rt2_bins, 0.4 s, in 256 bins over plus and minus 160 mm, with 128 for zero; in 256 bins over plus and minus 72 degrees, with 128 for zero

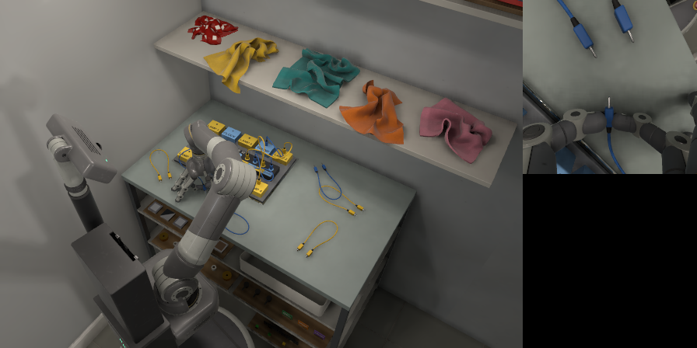R 405 306 8, -5 -3 -100, -90 43 3, 5, tips 0 -16 156, 30 109 169, 0 12 159, -30 113 167. Base. Camera -233 -691 1381, 46 48 -74, 73 -69 0

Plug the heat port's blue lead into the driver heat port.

0 131 123 160 130 128 101 255 128 128 128 128 120 132 128 128 128 128 127 129 128 128 128
